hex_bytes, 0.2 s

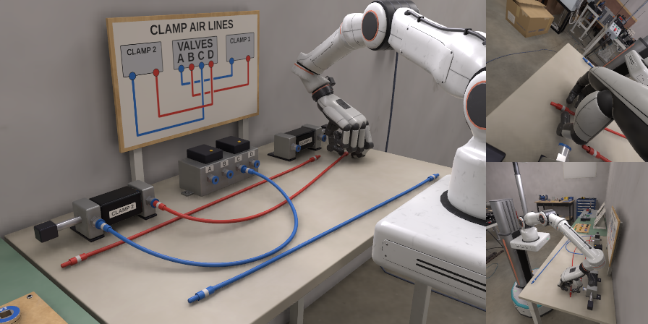R 309 475 1332, 0 100 -1, 77 0 -64, 10, tips 24 44 155, 25 88 156, 9 62 105, -14 57 94, -30 55 85. Base. Camera 473, 0 34 94, 100 1 0

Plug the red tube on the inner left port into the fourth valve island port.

7BA80B7FF80D7EF71FEDA8008008007F380380D800800800800800800800800800800800800
